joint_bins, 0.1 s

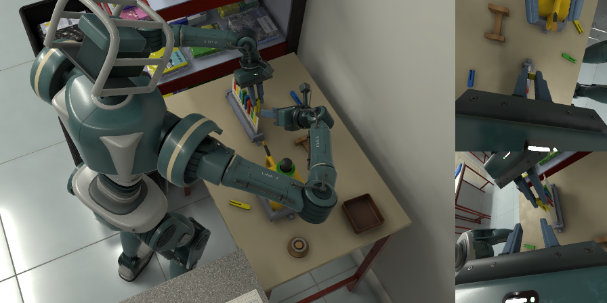R joints 60 78 -76 107 -46 53 -50, 411 -237 242, 10 80 -59, 83 -39 -39, 36. L joints 73 -7 -79 56 -89 78 -60, 455 -163 195, -22 -38 -90, -87 50 0, 15. Torso joints 457. Base. Camera -467 -661 1596, 43 29 -86, 57 -82 1

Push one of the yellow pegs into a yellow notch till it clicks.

128 128 128 128 128 128 128 83 127 128 128 128 128 127 128 0 128 128 128 128
